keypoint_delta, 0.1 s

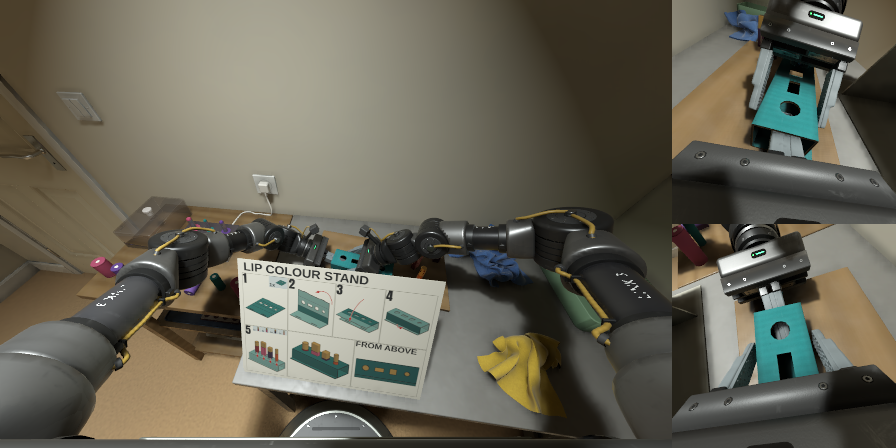R 38 618 426, -68 69 23, 31 -2 95, 75. L 24 629 433, 91 35 -21, -23 1 -97, 0. Base. Camera 1457, 0 72 70, 100 0 0

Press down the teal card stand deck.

R501495502497497498498500498 L500504499498504501498504501 B500500500
